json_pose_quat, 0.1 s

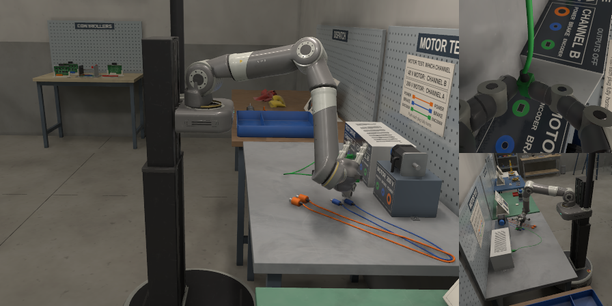R 605 -108 86, 50 80 -33, 11 32 94, 10, tips 0 -31 177, 30 119 162, 0 2 172, -30 118 163. Base. Camera 207 -1587 625, -3 95 -30, 100 4 1
{"arm": {"position": [0.605, -0.108, 0.086], "rotation": [0.178, 0.196, 0.792, 0.550], "gripper": 0.010, "thumb": [0.000, -0.031, 0.177], "index": [0.030, 0.119, 0.162], "middle": [0.000, 0.002, 0.172], "ring": [-0.030, 0.118, 0.163]}, "base": [0.000, 0.000, 0.000]}

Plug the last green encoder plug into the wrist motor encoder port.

{"arm": {"position": [0.631, -0.110, 0.079], "rotation": [0.177, 0.193, 0.796, 0.546], "gripper": 0.000, "thumb": [0.000, -0.022, 0.175], "index": [0.030, 0.124, 0.157], "middle": [0.000, -0.011, 0.165], "ring": [-0.030, 0.123, 0.158]}}
